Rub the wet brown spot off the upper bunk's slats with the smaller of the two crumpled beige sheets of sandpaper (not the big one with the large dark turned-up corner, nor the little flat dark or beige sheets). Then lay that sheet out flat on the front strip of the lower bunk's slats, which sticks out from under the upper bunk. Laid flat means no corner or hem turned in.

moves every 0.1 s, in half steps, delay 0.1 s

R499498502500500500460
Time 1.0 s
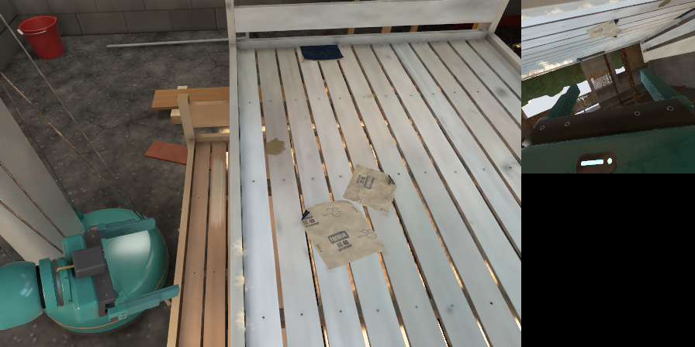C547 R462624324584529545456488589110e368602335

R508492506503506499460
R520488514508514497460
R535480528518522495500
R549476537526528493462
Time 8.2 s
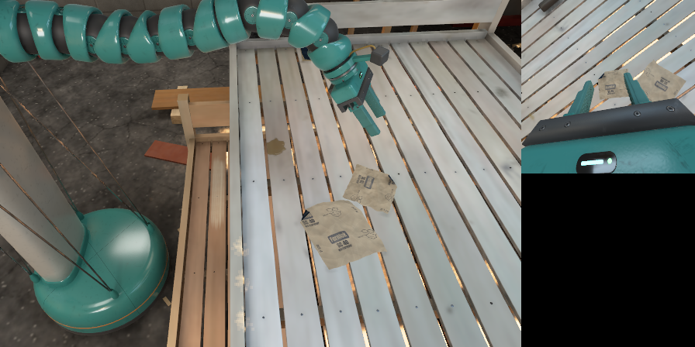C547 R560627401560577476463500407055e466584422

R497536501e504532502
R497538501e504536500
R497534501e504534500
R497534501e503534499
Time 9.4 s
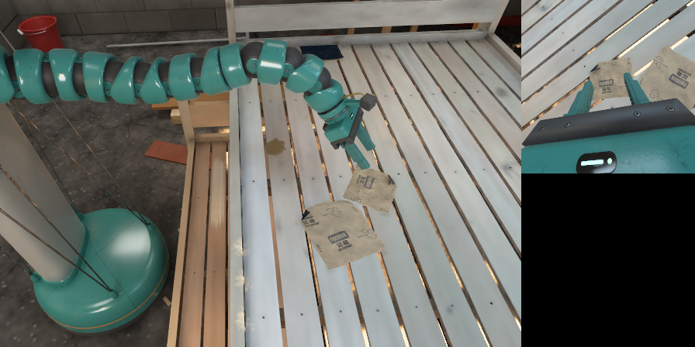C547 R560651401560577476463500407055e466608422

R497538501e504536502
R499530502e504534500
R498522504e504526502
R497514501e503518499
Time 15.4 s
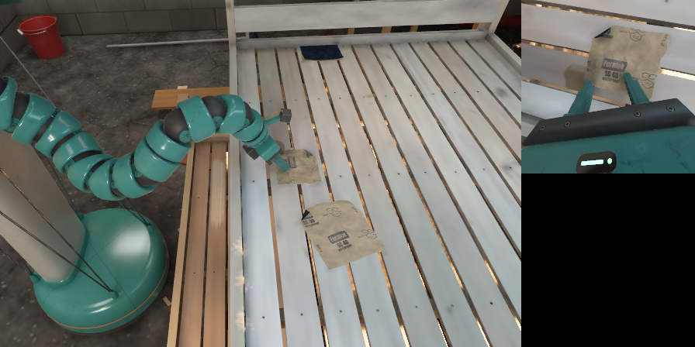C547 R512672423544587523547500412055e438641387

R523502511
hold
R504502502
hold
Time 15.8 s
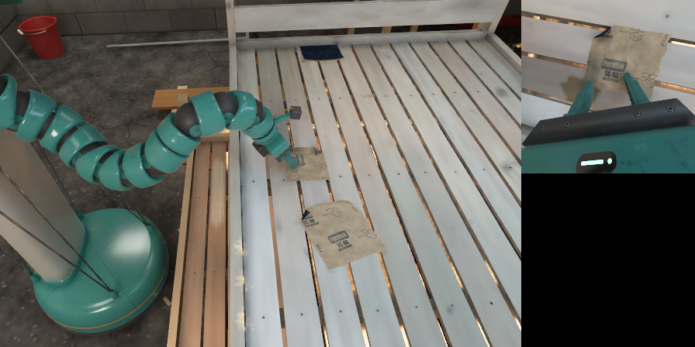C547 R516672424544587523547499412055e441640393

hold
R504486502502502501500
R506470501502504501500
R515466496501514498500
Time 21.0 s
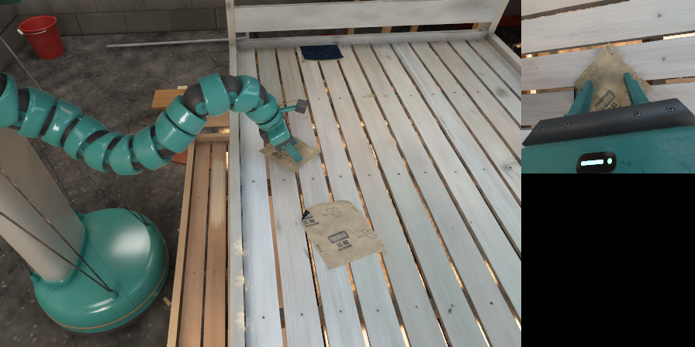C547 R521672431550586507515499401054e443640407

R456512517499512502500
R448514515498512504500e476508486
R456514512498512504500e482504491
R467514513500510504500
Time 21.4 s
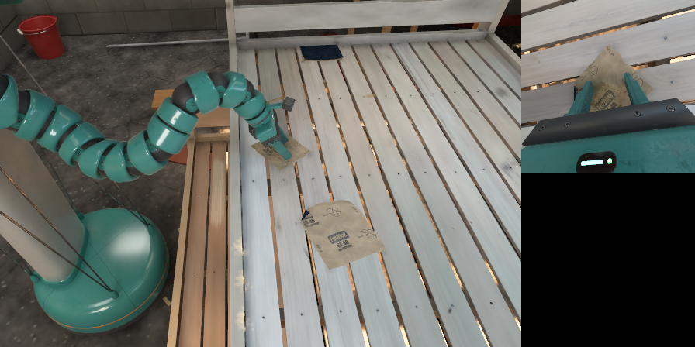C547 R514672433552585503507500400054e440641405

R489514514500510504500
R507514517500510504500
R526514519500512504500
R541514520498512504500e526506566
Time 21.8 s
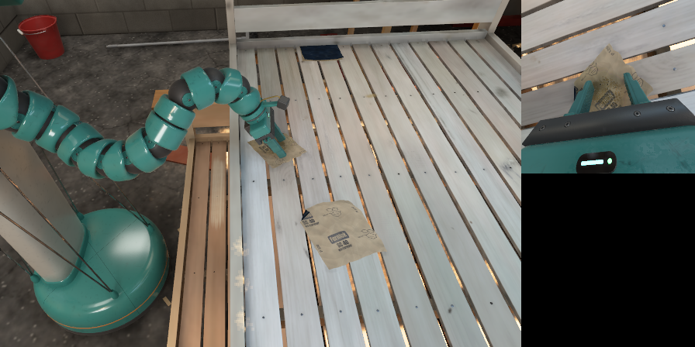C547 R514672435551586499497500400054e440640410

R544514519499512502500e524502570
R539514517500512500500
R523514516500512500500
R505514513500514500500
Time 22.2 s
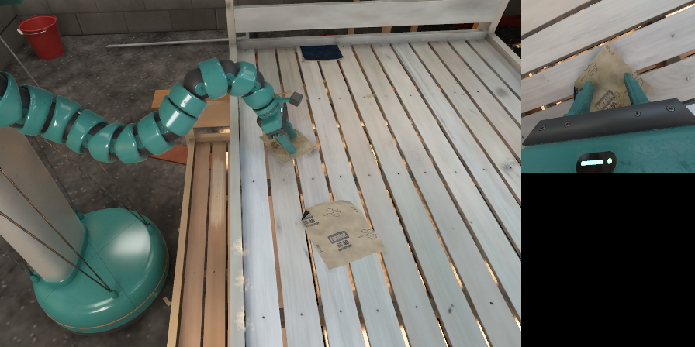C547 R521672438550586494489500401055e444639422

R485514513500514500500
R469514514499512502500
R471514513
hold
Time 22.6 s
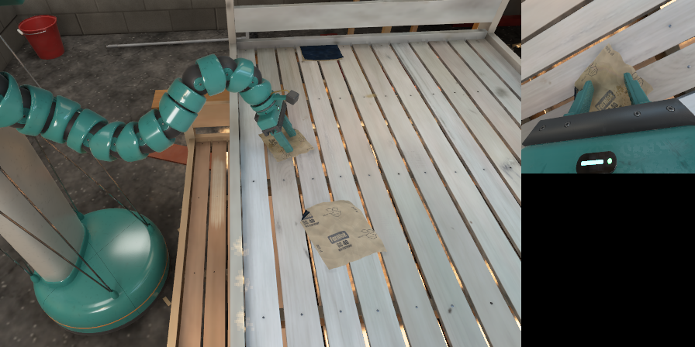C547 R518672440550586490481500402055e442640423

hold
R465514507500498504500
R440514509
R440514509
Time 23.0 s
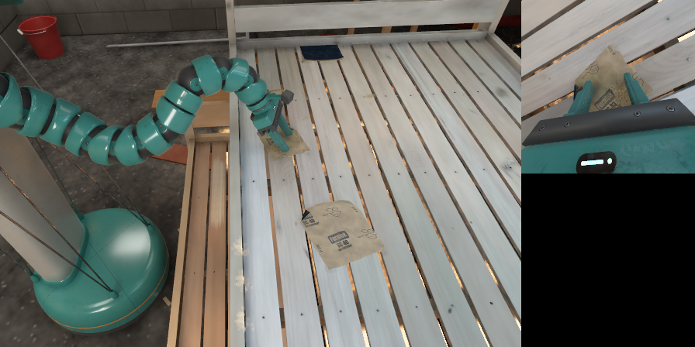C547 R513672440551585490480500402055e440642419

R458514508499500506500
R489514513
R514514516
R540514522500500504500
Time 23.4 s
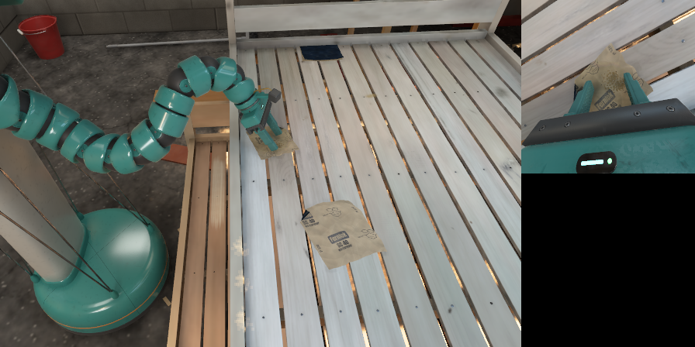C547 R510672442550586489480500402055e439642420

R558514522
R555514520
R538514518
R510514516
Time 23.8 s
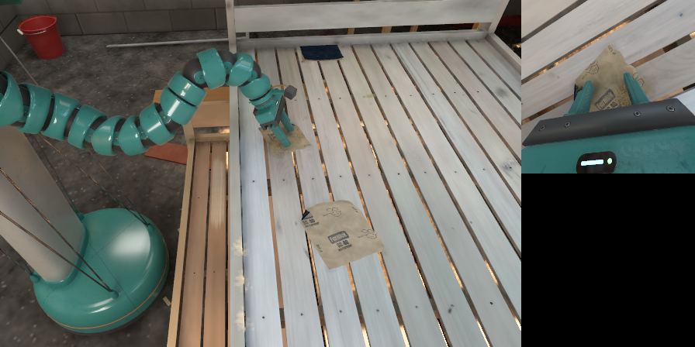C547 R519672445549587489479500402055e443639431

R481514515500502500500
R456514517
R437514516
R437514516
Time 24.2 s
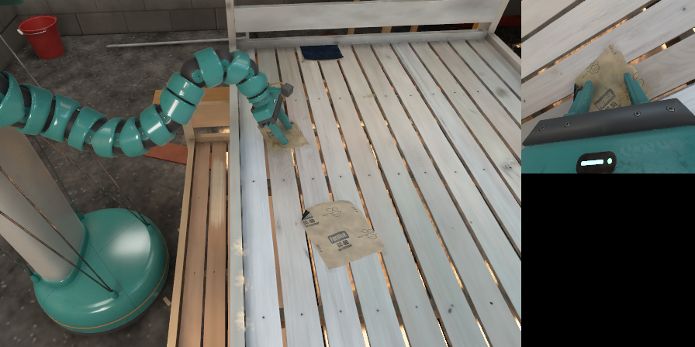C547 R515672448551586489478500402055e441640429

R453514515
R485514517
R513514520
R540514524500500504500
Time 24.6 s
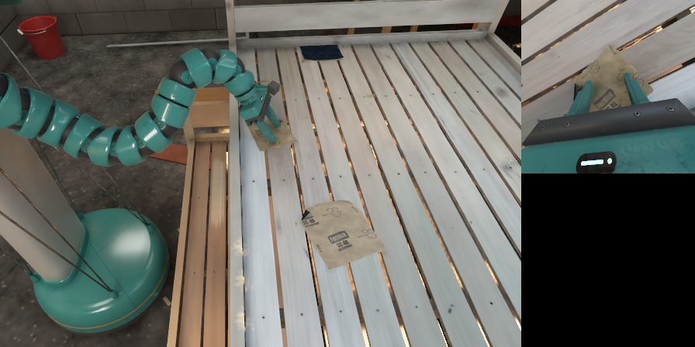C547 R509672450550586489478500402055e439642428

R557514524
R556514523
R540514519
R509514518500502500500
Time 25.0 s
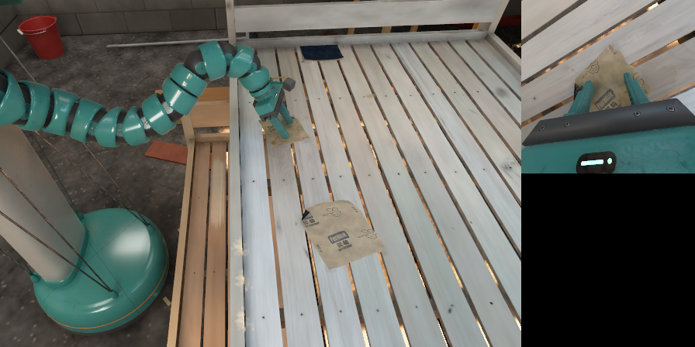C547 R518672453549587488478499403055e442639437

R482514518
R456514521
R437514520
R438514518e482514473
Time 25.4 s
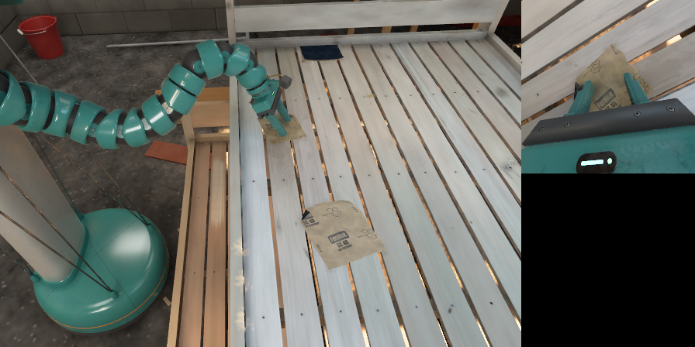C547 R513672457550585488477500403055e440641437

R452514517500500504500
R484514519
R511514519
R520514523500500504500
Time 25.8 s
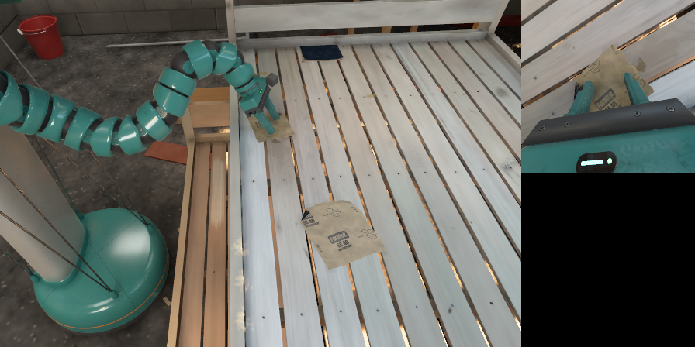C547 R508672459550586488476500403055e438641435

R519514525
R511514523
R504514520499500502500
R499514515
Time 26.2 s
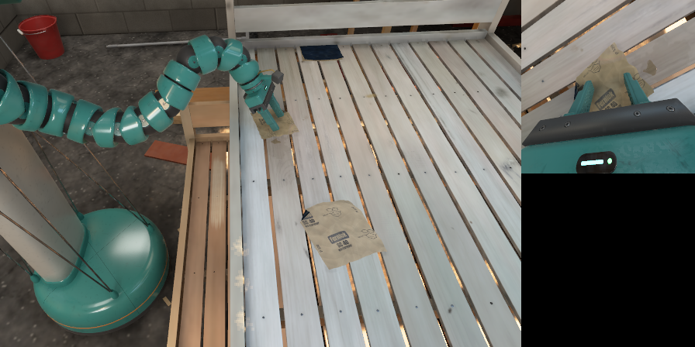C547 R511672462549586487476500403054e438639442

hold
hold
R492514494
R485514480
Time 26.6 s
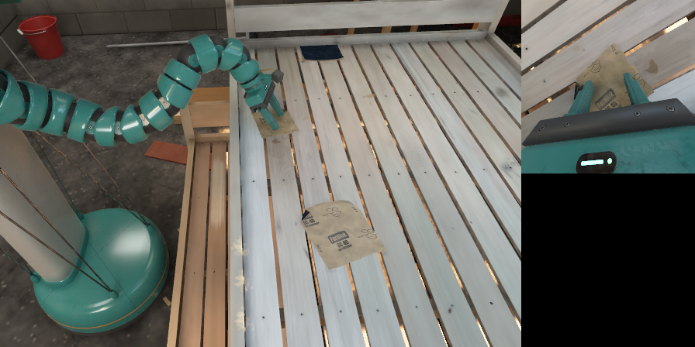C547 R511672462550586487476500403055e438640442

R477514460
R471514446
R471514441
R479514443e496504436
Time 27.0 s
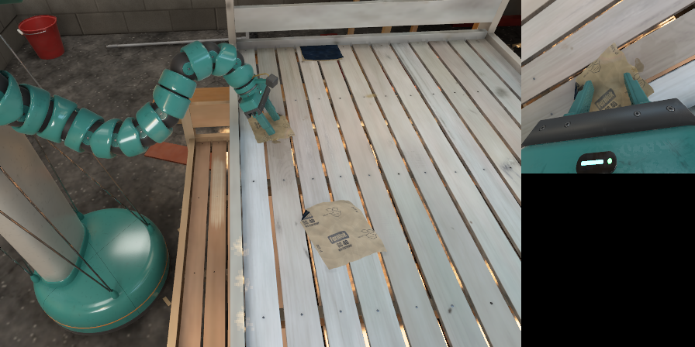C547 R506672455550586488476500403055e438642430

R500514455e501498458
R520514468
R534514481
R533514496
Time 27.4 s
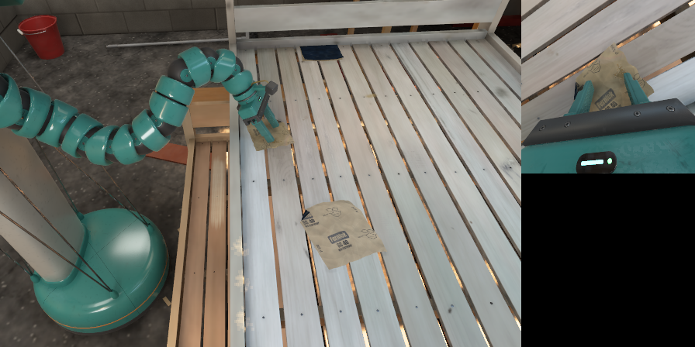C547 R508672449549586488476500403055e439640426

R510514503
R483514503
R467514504
R462514506
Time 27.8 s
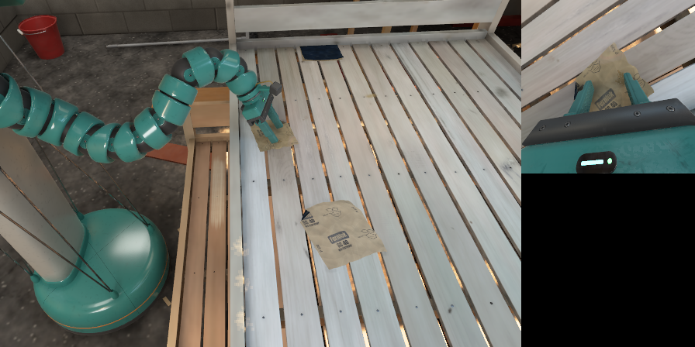C547 R508672449550586487476500403055e438641425

R480514508500500504500
R502514510
R497514512
R486514515
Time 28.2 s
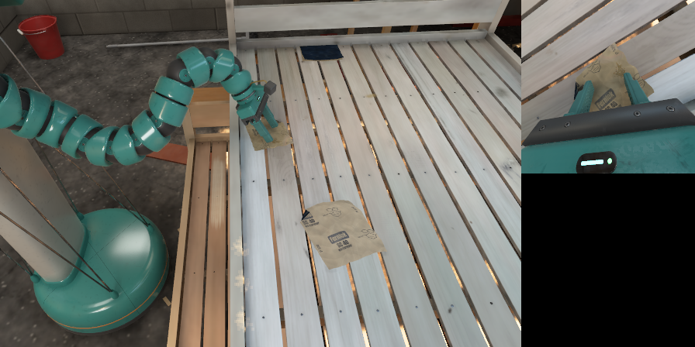C547 R506672450550586487475500403055e438641426

R483514521
R487514527
R490514535
R493514541
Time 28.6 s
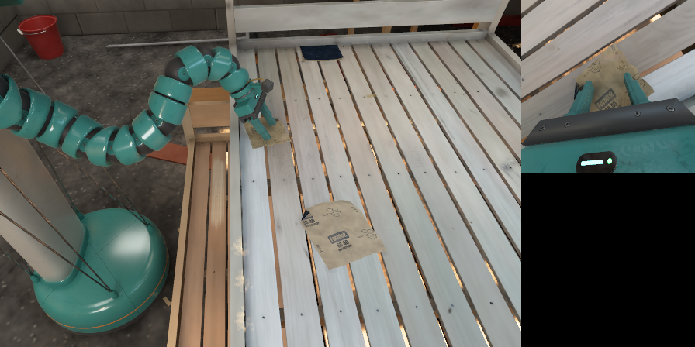C547 R504672453550586487475500403054e437641428

R500514547
R506514547
R514514545
R520514536
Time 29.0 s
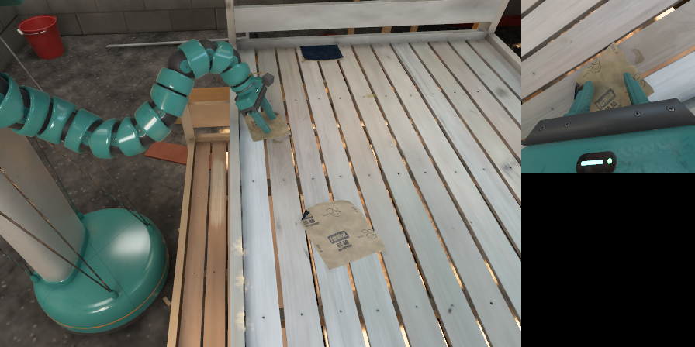C547 R506672461549586487475500403055e437640437

R514514522
R506514514
hold
hold
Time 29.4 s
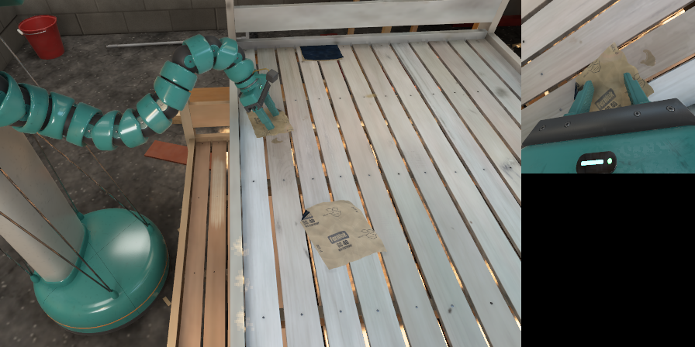C547 R507672463549586487475500403054e437640441

R501494507
R504474511499502502500
R509460527502512501500
R508458546503522504500
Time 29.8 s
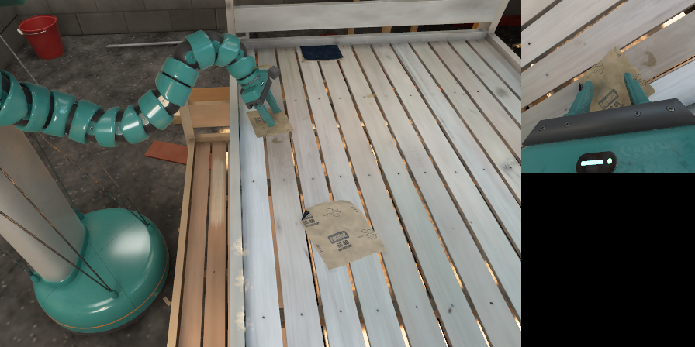C547 R509668465548587486472500404055e438636447

R508472562503530504500
R507488563501532503500e490448631
R505506549497524501500e489464595
R504522529498512499500e489480555
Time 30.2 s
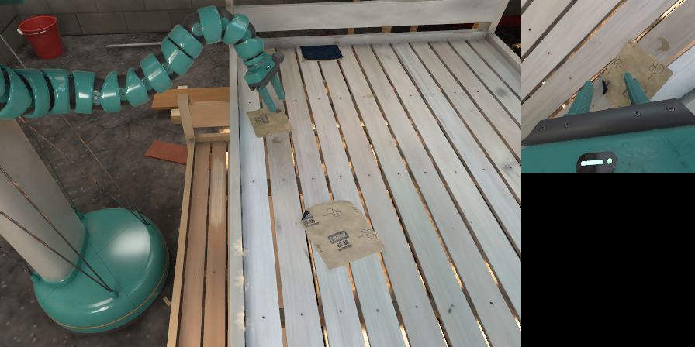C547 R511665476542588479455500411055e436627466

R502532510e484490528
R500534500501502498500e486494515
R498520499e491496509
R500504500e496498503
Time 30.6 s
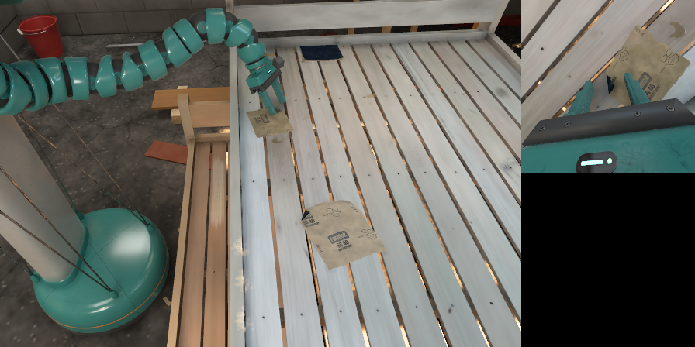C547 R511672478541588477452500412055e433624475

R497500501
hold
hold
hold
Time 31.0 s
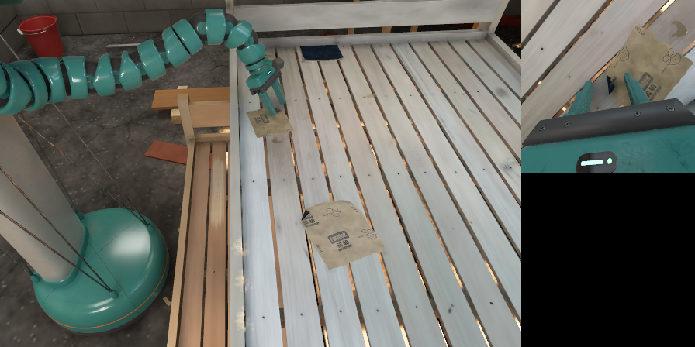C547 R511672478541588477452500412055e433624475

hold
R498500499
hold
R498502499
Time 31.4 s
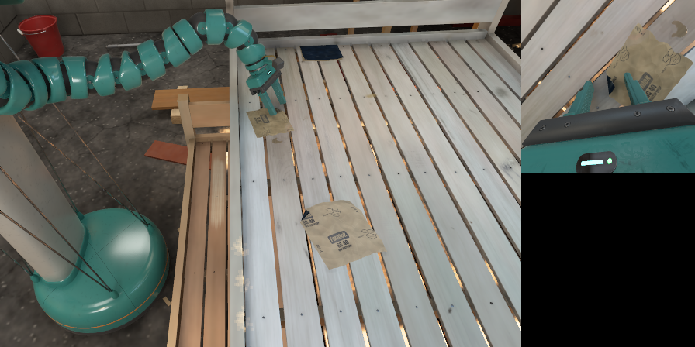C547 R511672478541588477452500412055e433624475

hold
hold
R498500499500500500460
R498500499500500500460
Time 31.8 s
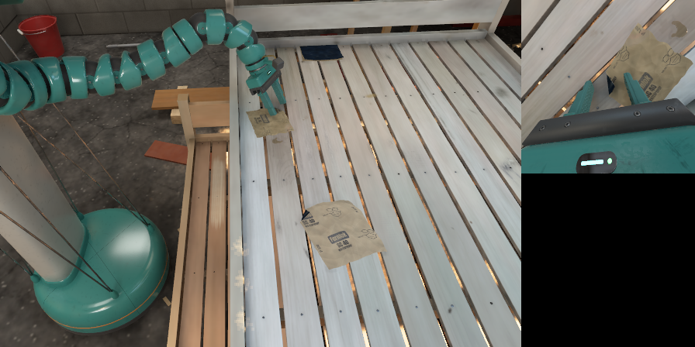C547 R511672478541588477452500412055e433624475

R498498499500500500460
R498498499500500500460
R498498499500500500470
hold
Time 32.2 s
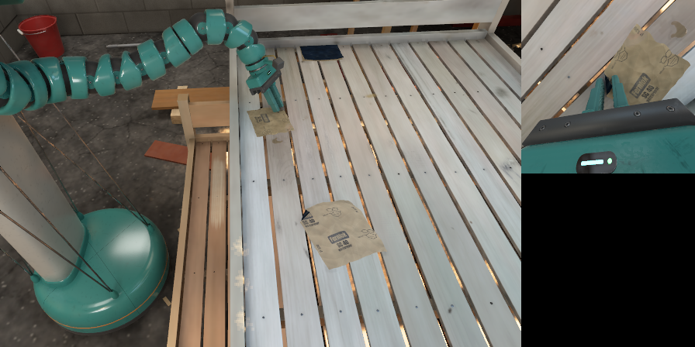C547 R511672478541588477452500412007e433624475

hold
R497496501
R496480503500498500500
R496462505501492498500
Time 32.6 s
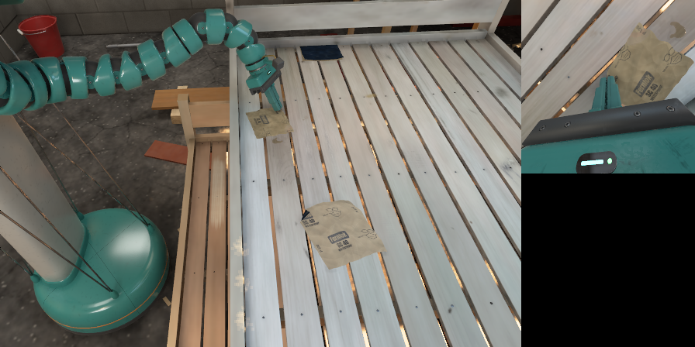C547 R511671478541588477452500412001e433623475

R492450507502480496500
R488446510502472496500
R486448511502466496500e493498459
R485452513502464496500e503508444
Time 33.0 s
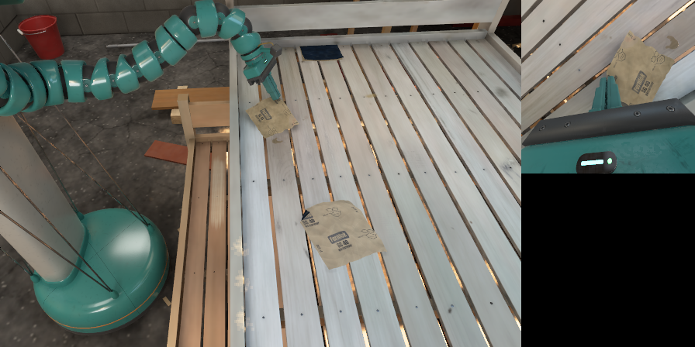C547 R509661480546588486469502405001e431622469

R487454514501462494500e515514434
R484456514499462493500e520512432
R484454514498462490500e523508435
R484456514498464490500e522506442
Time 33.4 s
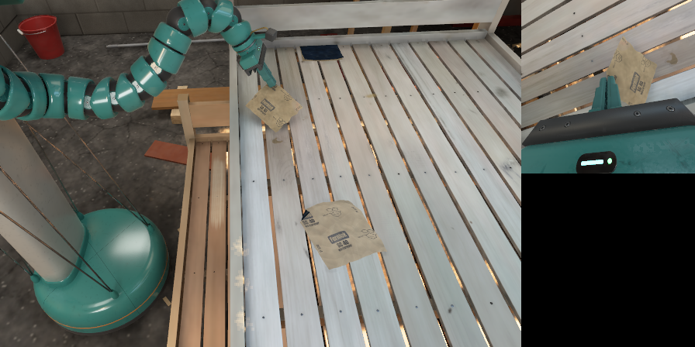C547 R506651483553585499495502400001e434624456

R486456515500466491500e523506449
R487458514500468491500
R488468510500474491500
R490476506499482493500
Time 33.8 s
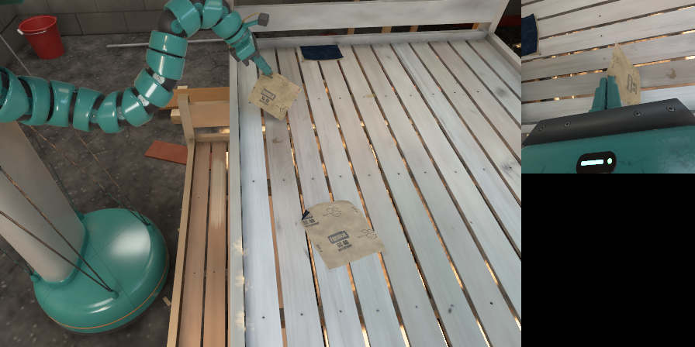C547 R503643486558581511518500402001e437624447

hold
hold
R499498502500498500500
hold
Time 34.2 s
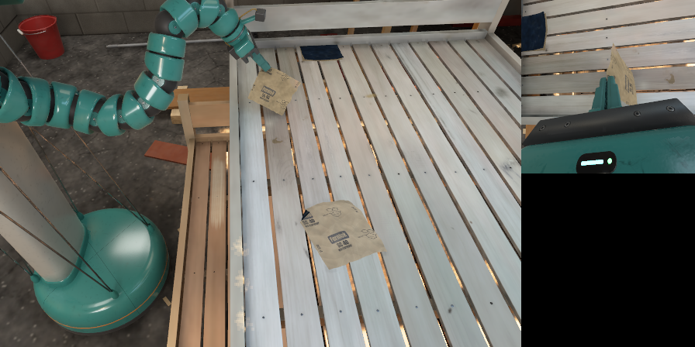C547 R503642486559580513522500402001e437624446

hold
hold
hold
hold
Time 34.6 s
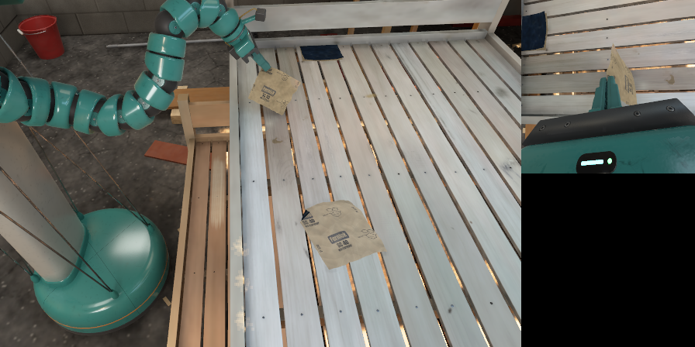C547 R503642486559580513522500402001e437624445

R485494508500494500500
R467490517500484500500
R449486526501474498500
R435484533501468498500
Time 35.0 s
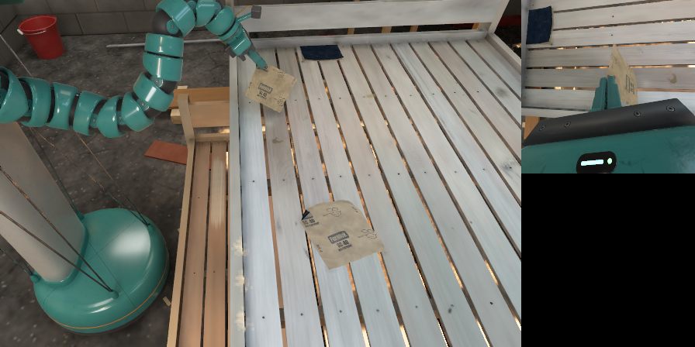C547 R497640489558579519531500405001e437623442

R416484539501462498500
R404484542501460498500
R393486541500464500500
R386490538501468503500
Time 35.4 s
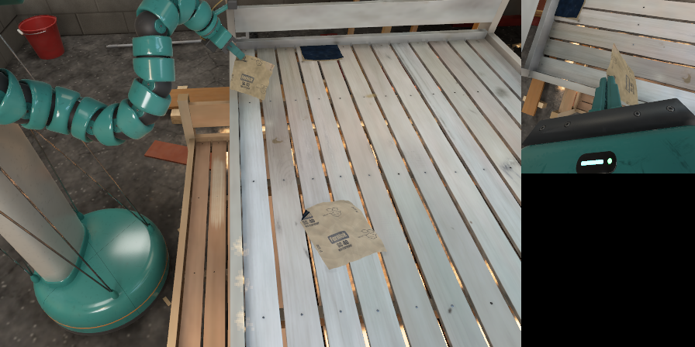C547 R481637496554578532552499415001e436621435

R380496535499472502500
R381504529498476504500
R385524526496480505500
R395546520493482505500
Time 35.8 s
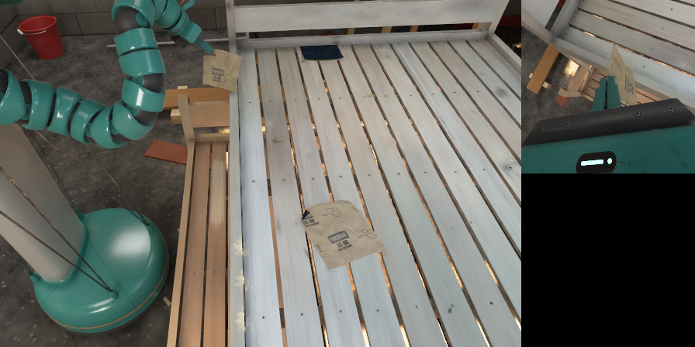C547 R455638503546579540568499426001e432615432

R416576512489486504500e479524501
R441598502487490505500
R463610493485494504500
R478616489485498504500
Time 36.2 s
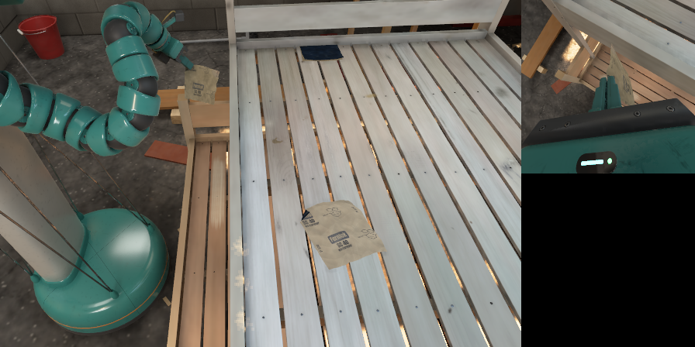C547 R442653504542583538573495432001e429620432

R486616489486500502500
R488616488486500502500
R489616481487498500500e470610503
R492612476485498499500e466616501
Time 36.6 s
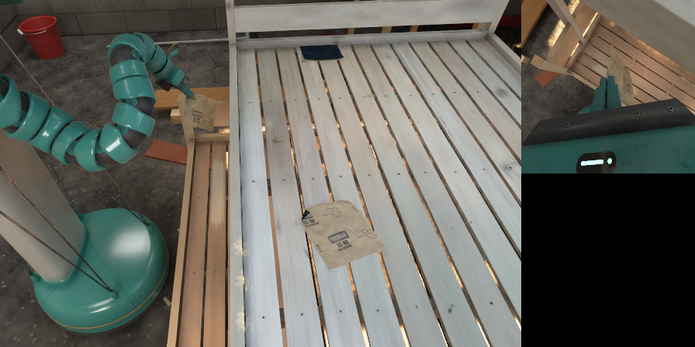C547 R440681501540587528573487433001e422640431

R494610466486500497500e464592487
R499604457485500495500e464572473
R503596444485500490500e463566462
R507588435486500489500e460566454
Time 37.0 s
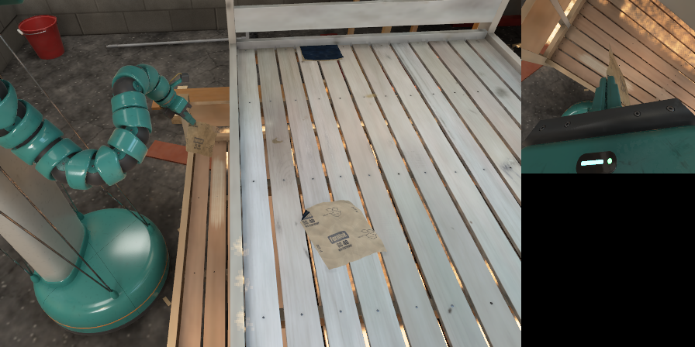C547 R440701493542588520573480435001e417654429

R511578427486498487500e457562446
R514570422486498487500e453564441
R516562417487500485500e452556439
R516560412486500484500e451550436
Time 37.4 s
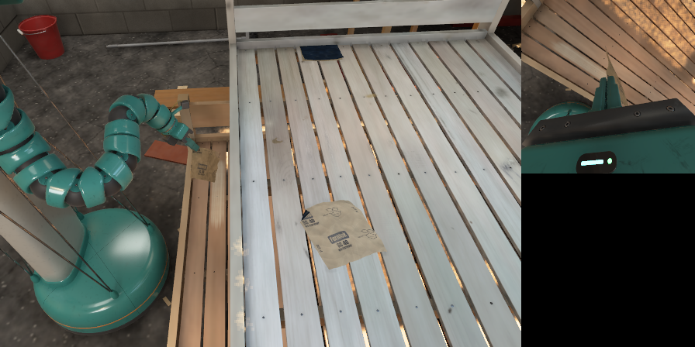C547 R442717478550586512571467438001e408667418

R519556411486500482500e449546435
R519556416488500483500e445552440
R516556412486500484500e447544441
R518556413486500484500e452538443
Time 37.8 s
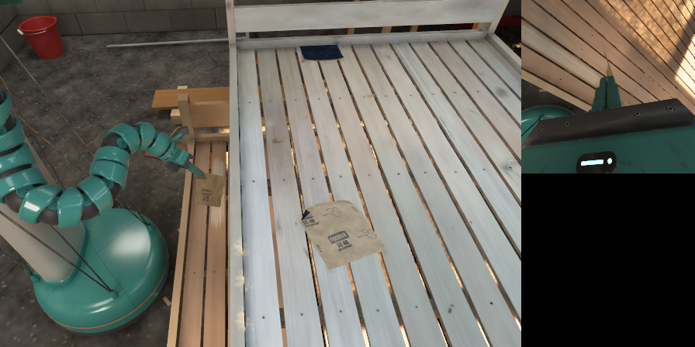C547 R447731457561579503566451442001e394680402

R517554415486500482500e456534445
R517556415486500482500
R518556413486500484500
R517554415487498485500
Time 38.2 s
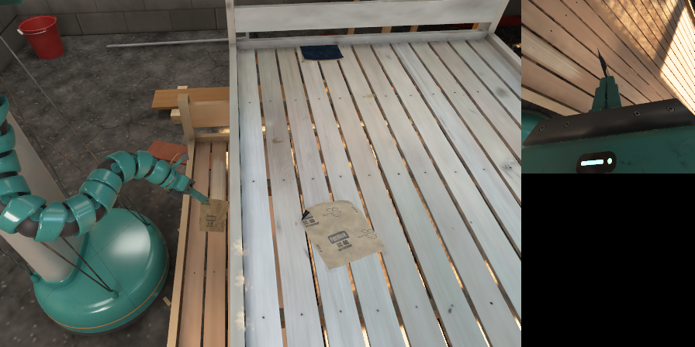C547 R451743439570571496559439448001e387686391

R515554414487500485500
R514550420487500485500
R513542433488500488500
R509528458494500490500
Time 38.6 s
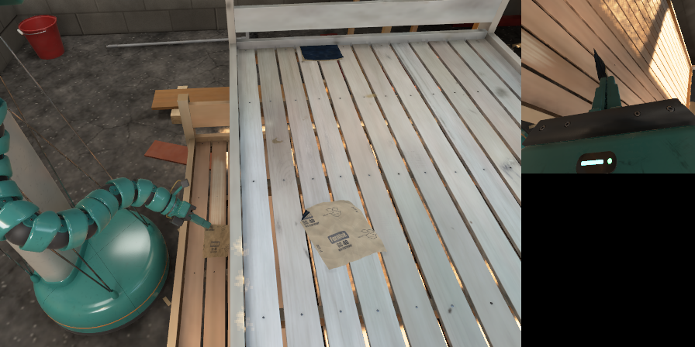C547 R454754422577563491553429454001e384691382

R504514478
hold
R497498501498500499500
hold
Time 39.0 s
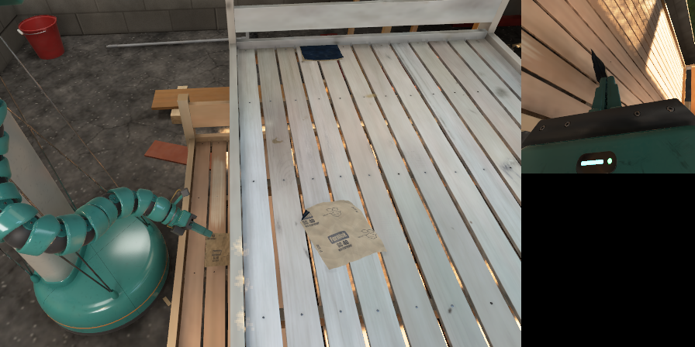C547 R455756419578561489551427455001e383692381

hold
hold
hold
hold
